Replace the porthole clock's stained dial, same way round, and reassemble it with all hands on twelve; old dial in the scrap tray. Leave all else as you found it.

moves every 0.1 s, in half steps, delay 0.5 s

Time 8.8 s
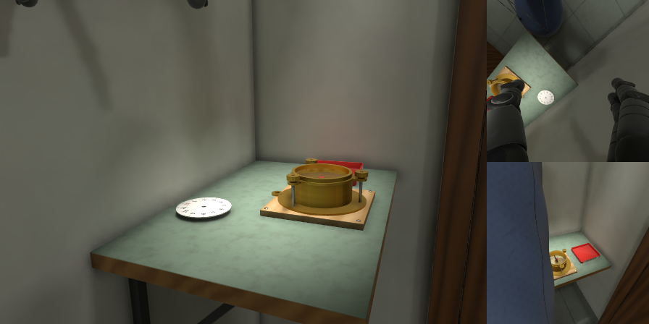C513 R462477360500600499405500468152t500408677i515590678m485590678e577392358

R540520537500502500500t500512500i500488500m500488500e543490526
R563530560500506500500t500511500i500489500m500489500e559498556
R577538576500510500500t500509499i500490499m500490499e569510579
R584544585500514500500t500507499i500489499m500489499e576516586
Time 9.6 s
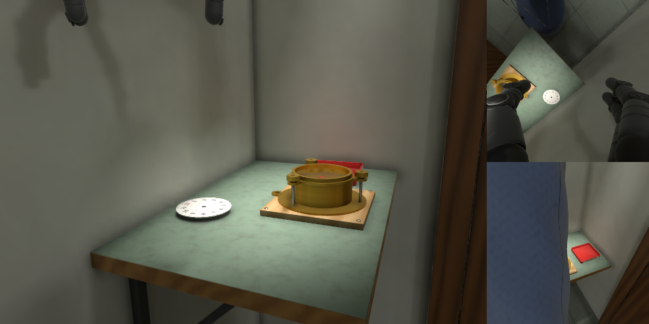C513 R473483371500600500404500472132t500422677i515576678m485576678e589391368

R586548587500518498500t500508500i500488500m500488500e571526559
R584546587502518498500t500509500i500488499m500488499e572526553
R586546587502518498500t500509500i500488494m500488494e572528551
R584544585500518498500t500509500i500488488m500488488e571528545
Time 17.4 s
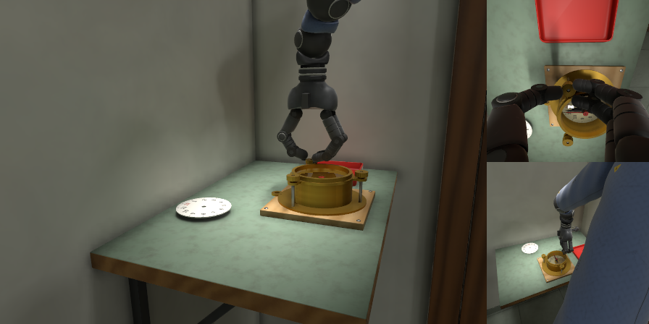C513 R536550454500600500595500469014t500480659i515517661m485517660e618403398

R499500494500398500500e497506506
R499500494500406500500t500508496i500492496m500493497e499506506
R499502494500438500500t500503499i500497499m500497499e504510513
R499500496t500499500i500501500m500501500e510514519
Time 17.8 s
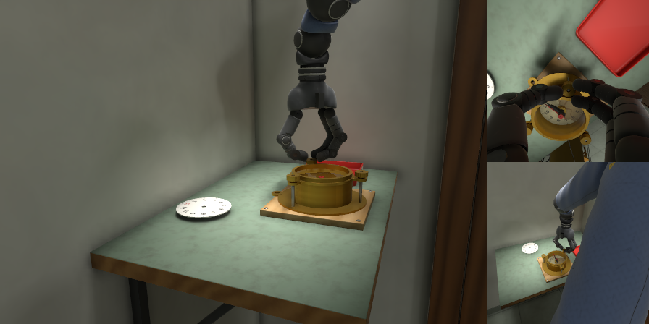C513 R536550454500600500592500540014t500481659i515517661m485517660e618403397

R499500496500496500500t500497500i500502500m500502500e513516522
R499498496500506500500t500496500i500504500m500504500e519522527
R498494498500540500500t500495500i500505500m500505500e543548556
R498492500500578500500i500505500e551556563
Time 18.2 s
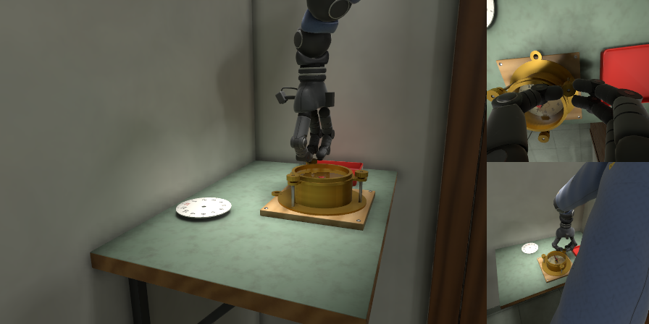C513 R536550454500600500543500590014t500481659i515517661m485518660e618403398

R502494502500598500500e536548551
R498496498500600498500i500501499
R496496498500602498500
R498498498500602498500
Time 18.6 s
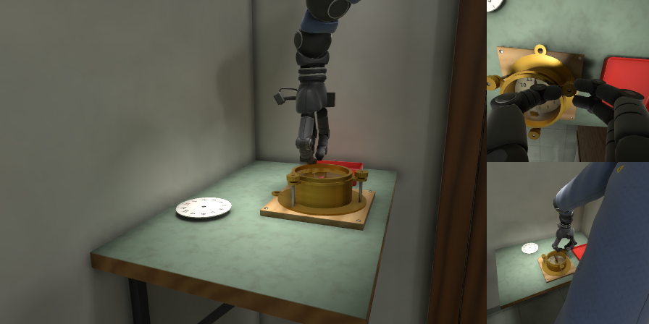C513 R536550453500600500545500589020t500478659i515520661m485520660e624408404

R500498500500602500500
R500498500502600500500e515534526
R500498500500600500500
R498498498500602500500
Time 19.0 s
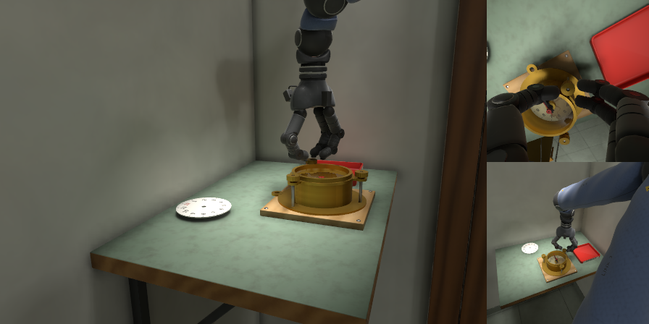C513 R536549454500600500592500540026t500475658i515524660m485523660e631416412

R500498498500600500500e509532523
R500498498500600498500
R500496498500602498500
R500498498500602500500e509534523
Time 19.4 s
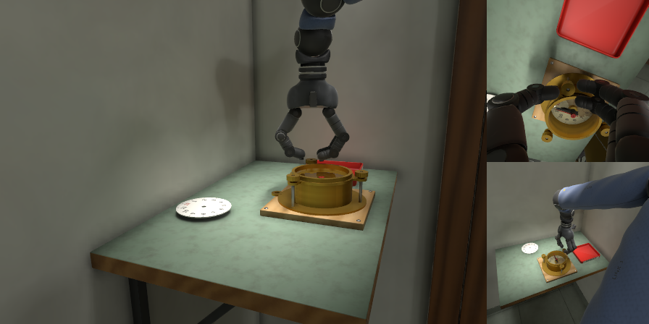C513 R536549454500600500594500467026t500475659i515523660m485523660e635423418

R500498498500600500500
R501498496500600500500
R501498496500602500500e508532519
R500496498500600500500
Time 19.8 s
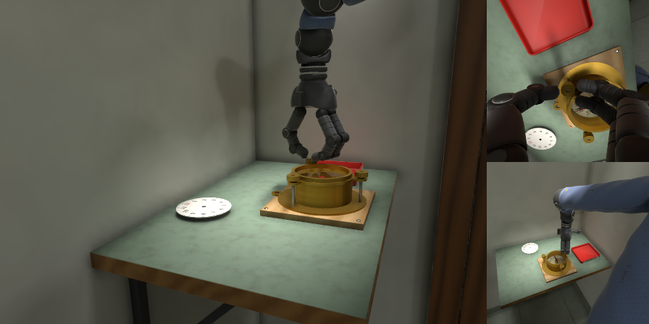C513 R536549454500600500548500412026t500475659i515523660m485523660e638429422

R499496496500600500500
R499498496500600500500e504530517
R501498496500602500500
R498496498500602500500
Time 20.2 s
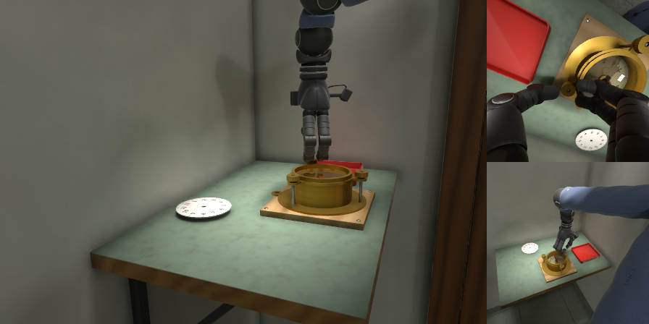C513 R537549454500600500477500403026t500475659i515523660m485523660e641435426

R499498496500602500500e500528514
R499500496500602500500
R499498496500602500500e500524512
R498498498500600500500
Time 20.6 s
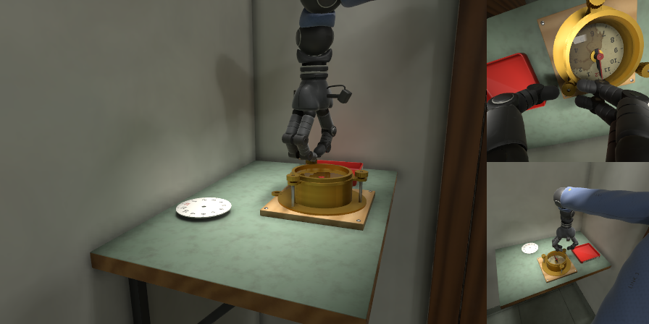C513 R537549454500600500418500443026t500475659i515523660m485523660e642441429

R498500498500596500500e494500499
R497502496500590500500t500502500i500499500m500498500e495490495
R497498496500562500500t500506500i500495500m500495500e495490495
R499502496m500495500e496494498
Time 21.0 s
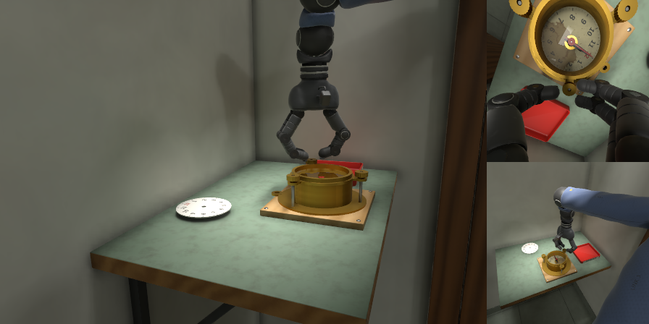C513 R537549454500600500401500513026t500475659i515523660m485523660e643446432

Rt500504500i500495500m500495500e499494496
Rt500503500i500495500m500495500
Ri500495500m500499500
Rt500499500i500499500m500499499
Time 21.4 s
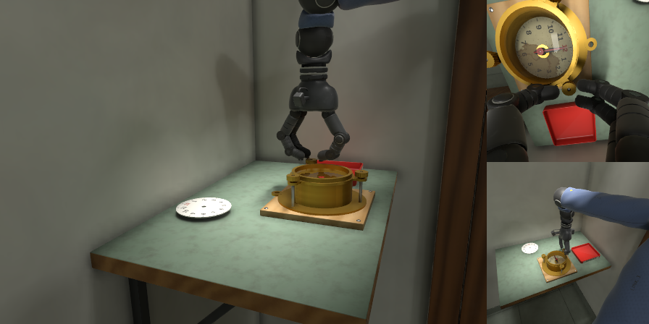C513 R536550453500600500430500572024t500476659i515523660m485522660e642445431

Rt500503497i500496497m500495497
R500498498500472500500t500508495i500493496m500492496
R500498498500432500500t500511494i500490495m500489495e497486494
R500498498500406500500
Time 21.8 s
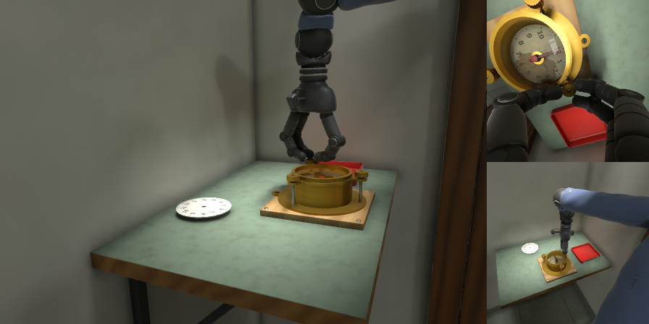C513 R536550453500600500434500575015t500481659i515518660m485518661e642443430

R500498498502398500500i500489495
R500498498500398500500e494478487
R500498498500396500500
R501498496500396498500
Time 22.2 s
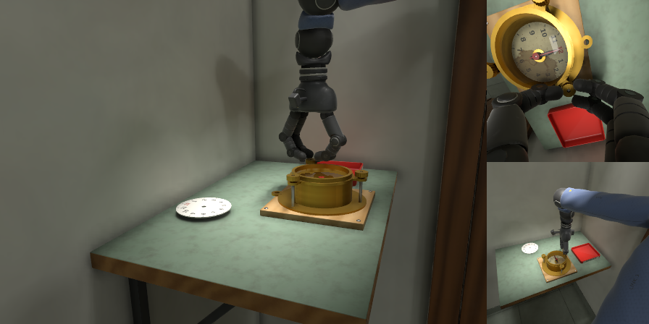C513 R536550454500600500420500560014t500481658i515518660m485518660e642442430

R501498496502398500500e490476487
R499498496500398500500
R501498496500398500500e488474484
R501500496500398500500
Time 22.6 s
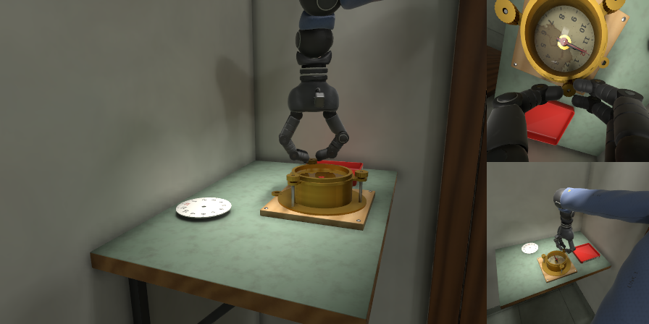C513 R536550454500600500400500490014t500481659i515518660m485518661e641436427

R499500496500398500500e486472482
R499500496500398500500
R499500496502398500500
R499500496500396500500e483472478
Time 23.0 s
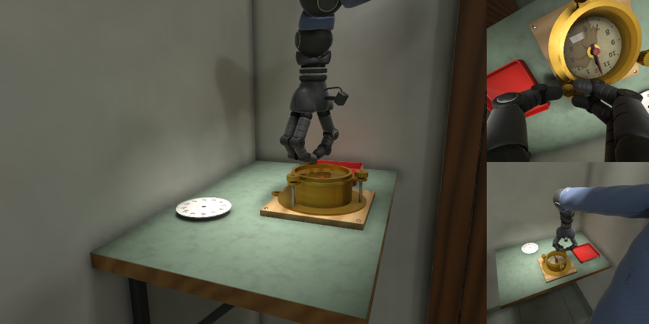C513 R536550454500600500433500426014t500481659i515517661m485517661e639431423

R499500496500396500500
R499500496500398500500
R499500496500400500500e479474477
R499500496500398500500
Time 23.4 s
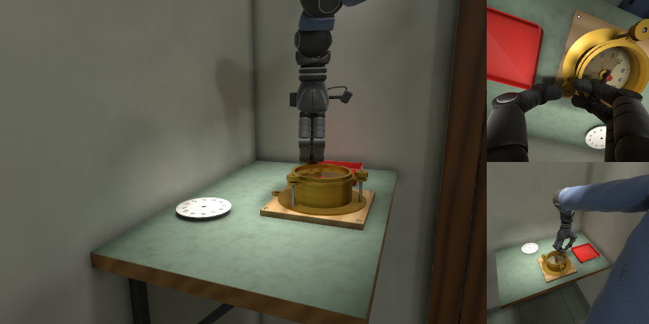C513 R536550454500600500499500400014t500480659i515517660m485517661e636424419

R499500494502396498500
R499500494500398500500e473474474
R499500494500396500500
R499502494500398500500
